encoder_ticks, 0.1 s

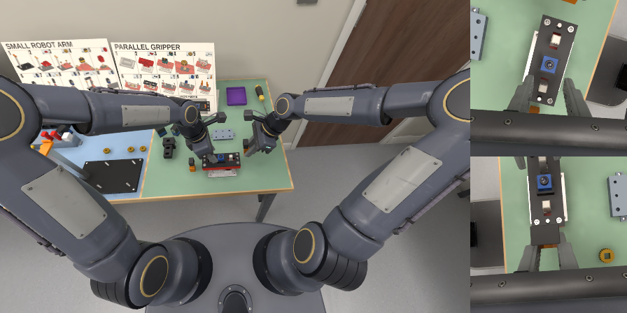R joints 19 28 34 113 -11 42 -70, 407 -76 116, 0 47 -88, 100 0 0, 21. L joints -13 27 9 113 -13 42 -48, 401 48 113, 3 -27 -96, -98 -18 2, 40. Torso joints 431. Base. Head -4 58. Camera 41 -5 670, 53 -4 -85, -7 -100 0
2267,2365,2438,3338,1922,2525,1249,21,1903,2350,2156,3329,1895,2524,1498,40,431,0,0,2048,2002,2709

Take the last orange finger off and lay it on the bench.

2300,2386,2424,3350,1909,2500,1213,0,1802,2341,2064,3339,1848,2558,1738,40,431,0,0,2048,2001,2709
